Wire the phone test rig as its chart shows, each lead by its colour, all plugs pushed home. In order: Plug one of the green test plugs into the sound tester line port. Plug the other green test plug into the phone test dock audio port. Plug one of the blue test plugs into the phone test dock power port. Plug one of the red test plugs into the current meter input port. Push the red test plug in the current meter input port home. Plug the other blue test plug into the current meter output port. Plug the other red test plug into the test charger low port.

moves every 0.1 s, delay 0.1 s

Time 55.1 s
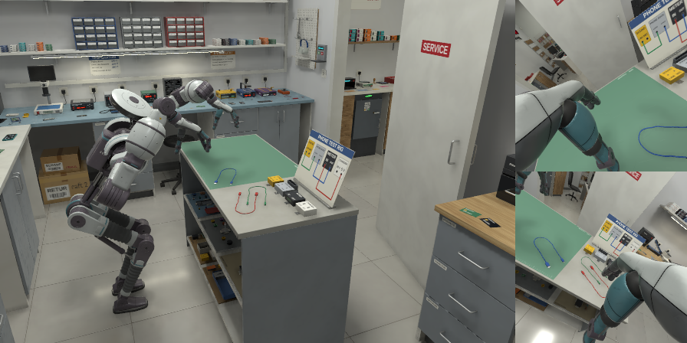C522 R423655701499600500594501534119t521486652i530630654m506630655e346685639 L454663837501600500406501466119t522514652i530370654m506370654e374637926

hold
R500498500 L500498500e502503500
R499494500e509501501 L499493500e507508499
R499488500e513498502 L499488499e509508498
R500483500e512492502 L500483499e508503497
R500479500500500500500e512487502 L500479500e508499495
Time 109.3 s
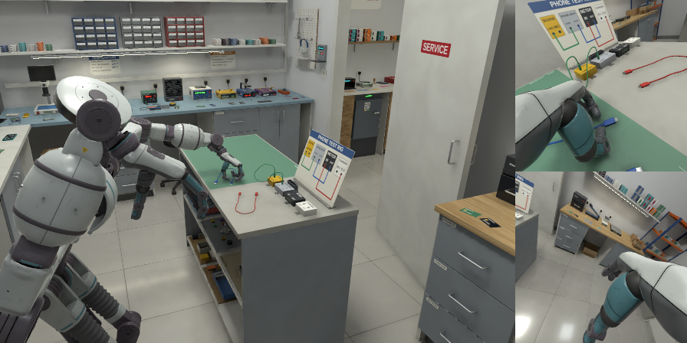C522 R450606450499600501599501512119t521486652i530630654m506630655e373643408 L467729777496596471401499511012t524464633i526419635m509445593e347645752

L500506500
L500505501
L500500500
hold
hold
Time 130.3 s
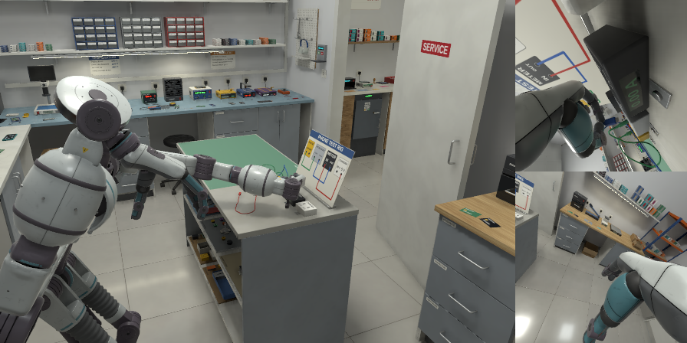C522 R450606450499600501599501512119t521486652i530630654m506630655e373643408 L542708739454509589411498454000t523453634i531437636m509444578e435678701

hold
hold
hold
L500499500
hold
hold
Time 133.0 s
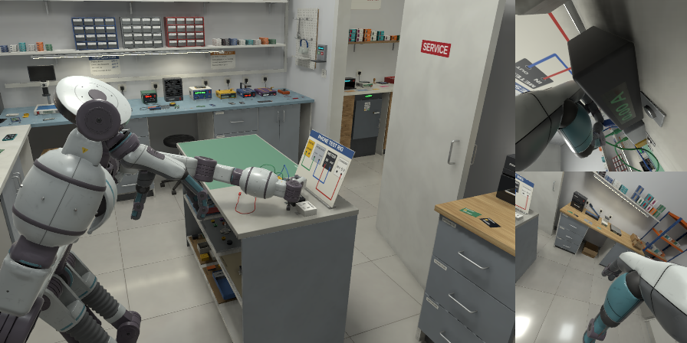C522 R450606450499600501599501512119t521486652i530630654m506630655e373643408 L544710742454509588411498454000t521452634i528437636m509444578e436679699

L501499498500494500500t506482490i504517488m500500499
L501501499500494500500t505486493i503514491m500499498
L500503500500495500500t505489494i502511493
L500503501m500500501
L500503500500499500500t505488494i502512492
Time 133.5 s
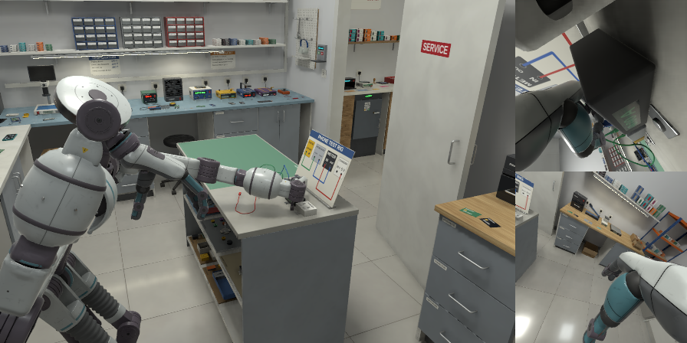C522 R450606450499600501599501512119t521486652i530630654m506630655e373643408 L544710741446509584416498446000t522453634i530437636m509443577e441678692

Li501511493
L500501499i501511493
Li503511492
hold
Lt505485492i503514490
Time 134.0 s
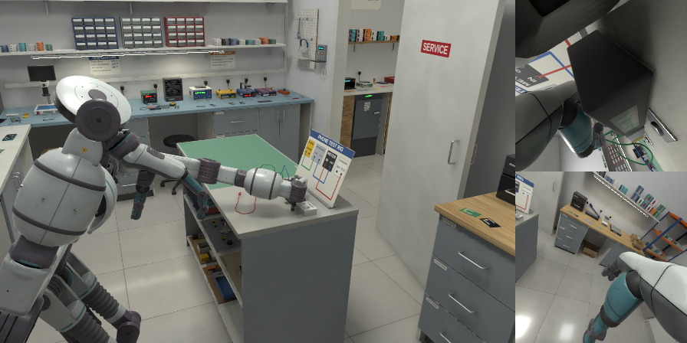C522 R450606450499600501599501512119t521486652i530630654m506630655e373643408 L544711741446509584416498446000t521453634i528437636m509444578e441678692

Lt506483491i504516489
L499501499t506480489i504518487
L498501496t507478487i505520485
L496502492t507477486i505521484e499499504
L496502490
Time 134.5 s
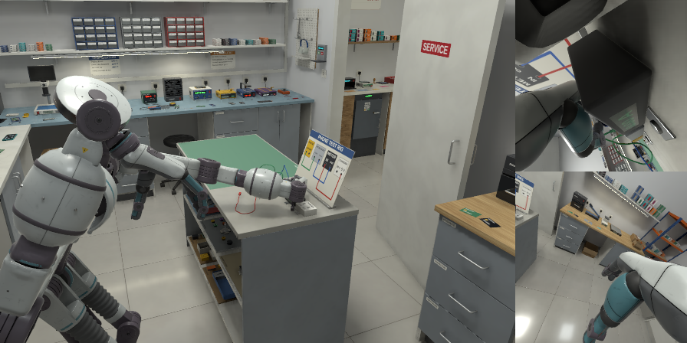C522 R450606450499600501599501512119t521486652i530630654m506630655e373643408 L543710740446509584416498446000t520452634i528436636m509444578e441678693

L496503491t507478487i505520485
L498504493t507477485i505522483
hold
hold
L500506499500500501500
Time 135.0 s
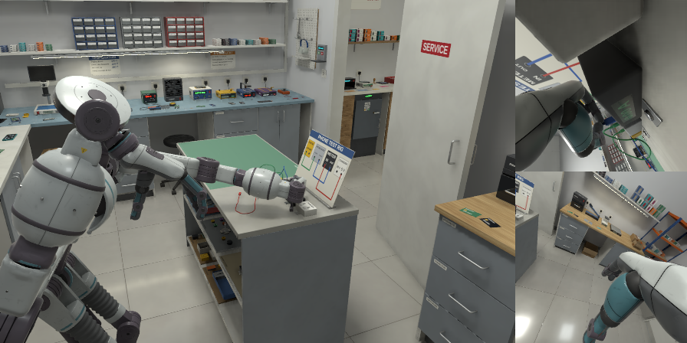C522 R449606450499600501599501512119t521486652i530630654m506630655e373643408 L542709738446509584416499446000t520452634i528436636m509444578e440678694

hold
hold
L499508499
L498509499
L498509499
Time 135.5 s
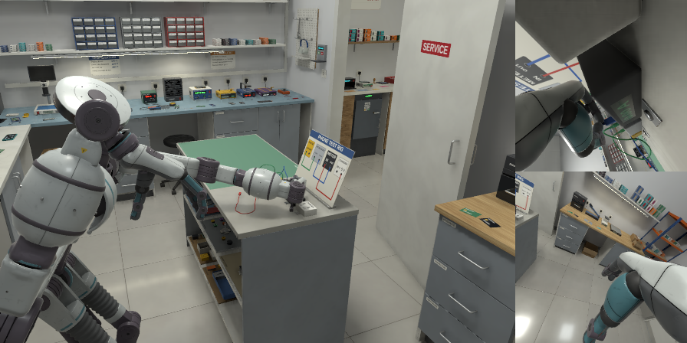C522 R449606450499600501599500512119t521486652i530630654m506630655e373643408 L542709738446509584416499446000t520452634i528436636m509444578e440678694

hold
hold
hold
L501507502
L502504505
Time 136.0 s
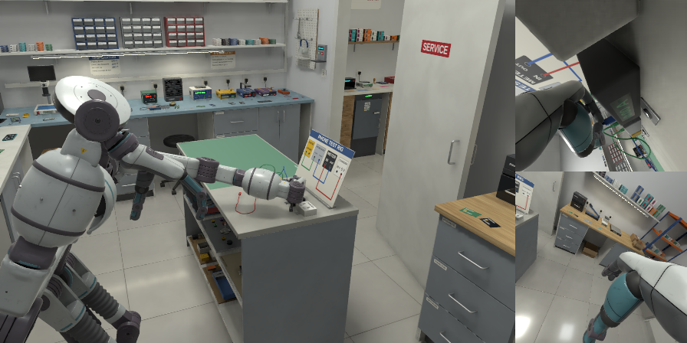C522 R449606450499600501599501512119t521486652i530630654m506630655e373643408 L542710738446509584416499446000t520452634i528436636m509444578e440678694

L504501508
L504498510
L503497507
L501497502t506480488i504518486
Lt506484491i503515489m500500498
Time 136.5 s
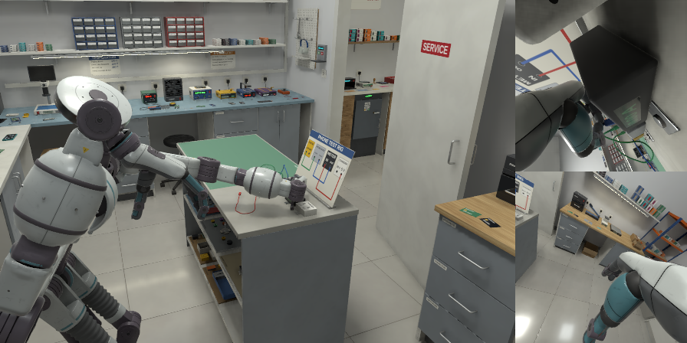C522 R450605450499600501599501512119t521486652i530630654m506630655e373643408 L543709741446509584416498446000t520452634i528437636m509444578e441677694

Lt505488493i502511492
Lm500500499
Lm500500501
hold
L500501500
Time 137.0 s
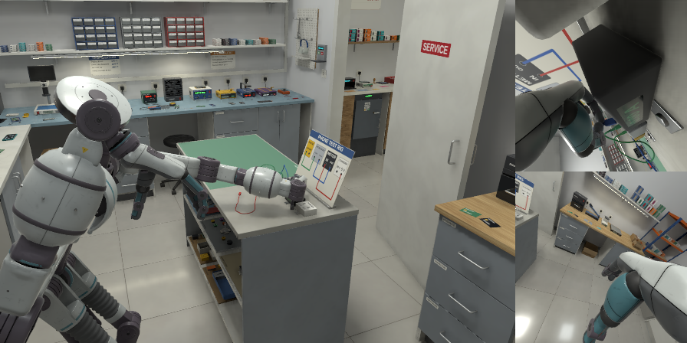C522 R450605450499600501599501512119t521486652i530630654m506630655e373643408 L543709741446509584416498446000t521452634i530437636m509444577e441677694

hold
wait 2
L501502501
L502503501500499500500
L502503500
L501503500
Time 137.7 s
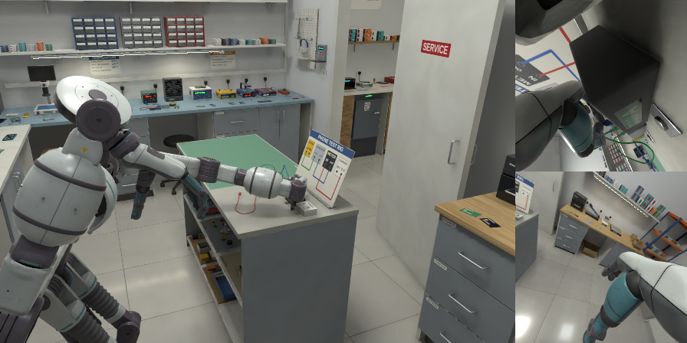C522 R450605450499600501599501512119t521486652i530630654m506630655e373643408 L544710741445509583416498445000t521452634i530437636m509444578e442677692

L500505500t504488494m500500501
L499505500t504487493i501512492
L500504500t505486493
Lt505486492i502513491m500501501
Li503514491m500501502
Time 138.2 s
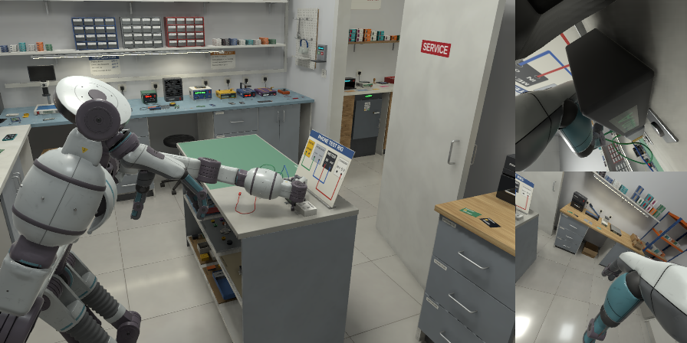C522 R449606450499600501599501512119t521486652i530630654m506630655e373643408 L544711742445509583416498445000t520452634i528437636m509444579e442678692

Lt506488494i503511493m500501503
L500502499t505491495i502509494m500501504
L498502496t505494497i502506496m500501504
L497503493t504495497i501505496m500500504
L496503491i501506496m500500504
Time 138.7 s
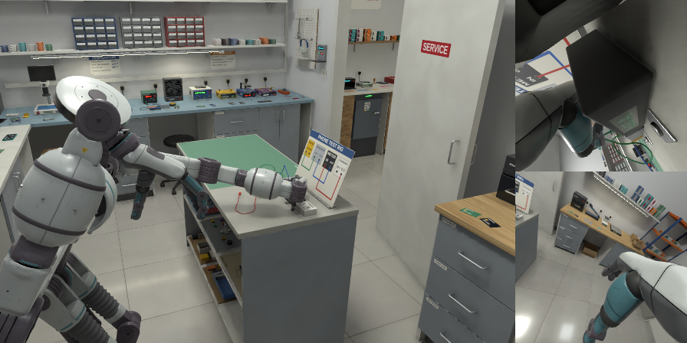C522 R449606450499600501599501512119t521486652i530630654m506630655e373643408 L543710740445509583416498445000t520452634i529436636m509446584e441678692

L496504490
L498504493t505493497i502508496
hold
Lt504492496i501509494
hold
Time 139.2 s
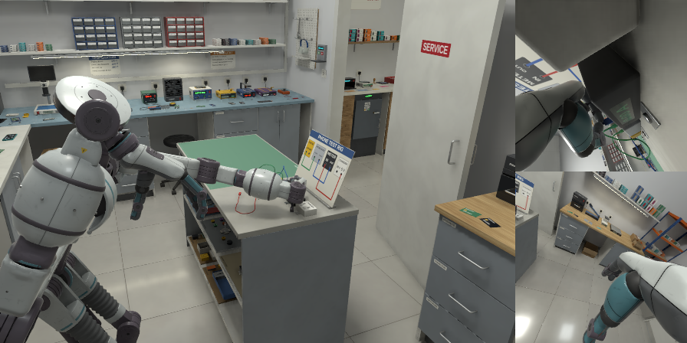C522 R449606450499600501599501512119t521486652i530630654m506630655e373643408 L542710738445509583416498445000t521452634i529435637m509446587e441678693

Lt504491496i502510494
L498507500
L496509500t504490495i502511493m500500499
L496510500
Lt504489494i502513492
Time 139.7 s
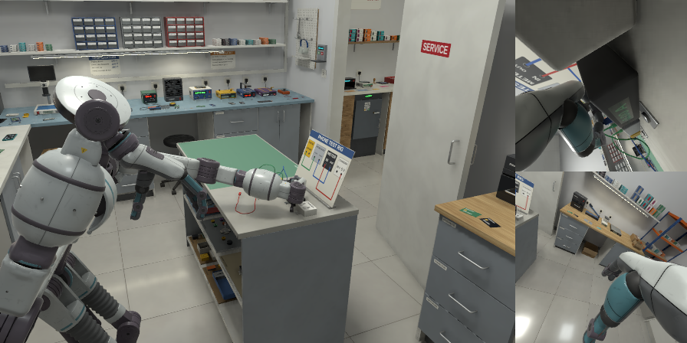C522 R449606450499600501599500512119t521486652i530630654m506630655e373643408 L541710737445509583416499445000t521452634i527434637m509446586e440679694

hold
Lt504488493i502514491m500500499
hold
Lt503487493i500515491m500500498
hold
